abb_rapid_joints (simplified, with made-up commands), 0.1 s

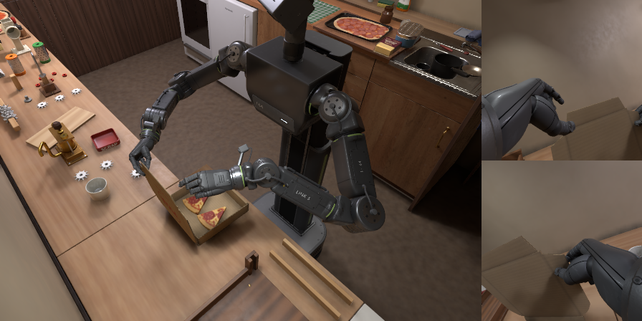R joints 33 49 -38 112 49 -33 88, 568 -115 200, 22 90 -38, 97 -24 -2, 0, tips 14 40 102, 14 49 104, 5 38 53, -9 36 47, -18 35 43. L joints 41 50 -35 127 32 -41 66, 542 97 308, 46 -66 -60, -78 2 -62, 24, tips 12 -14 104, 13 -64 105, 6 -37 62, -9 -33 56, -18 -33 50. Torso joints 759. Base. Camera 803 592 970, -46 -51 -73, -74 67 -1
T_ROB_R: MoveAbsJ [32.9,49.1,-37.9,112.3,49.2,-32.9,87.6], v10, fine, tool0;
T_ROB_R: g_MoveTo 0.0;
T_ROB_R: Set_thumb [14.0,40.2,102.1];
T_ROB_R: Set_index [13.9,48.9,104.2];
T_ROB_R: Set_middle [5.1,37.7,52.8];
T_ROB_R: Set_ring [-8.7,36.0,46.9];
T_ROB_R: Set_little [-18.4,34.7,42.5];
T_ROB_L: MoveAbsJ [40.9,49.8,-35.4,126.9,31.9,-41.2,65.9], v10, fine, tool0;
T_ROB_L: g_MoveTo 23.8;
T_ROB_L: Set_thumb [12.3,-14.1,104.4];
T_ROB_L: Set_index [12.7,-64.1,105.0];
T_ROB_L: Set_middle [5.6,-37.0,62.4];
T_ROB_L: Set_ring [-8.6,-33.4,55.8];
T_ROB_L: Set_little [-18.3,-32.5,50.2];
Set_torso [758.9];
Set_base [0.0,0.0,0.0];

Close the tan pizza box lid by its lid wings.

T_ROB_R: MoveAbsJ [32.8,49.0,-38.1,112.1,49.4,-32.7,87.5], v20, fine, tool0;
T_ROB_R: Set_thumb [16.1,65.3,86.0];
T_ROB_R: Set_index [19.7,19.0,86.2];
T_ROB_R: Set_middle [5.1,37.7,52.7];
T_ROB_R: Set_ring [-9.0,35.4,46.6];
T_ROB_R: Set_little [-18.0,34.7,42.4];
T_ROB_L: MoveAbsJ [46.8,48.2,-38.6,120.9,39.4,-43.5,63.4], v300, fine, tool0;
T_ROB_L: g_MoveTo 21.7;
T_ROB_L: Set_thumb [12.3,-16.1,104.4];
T_ROB_L: Set_index [12.7,-62.0,105.0];
T_ROB_L: Set_middle [5.6,-37.0,62.5];
T_ROB_L: Set_little [-18.1,-32.5,50.3];
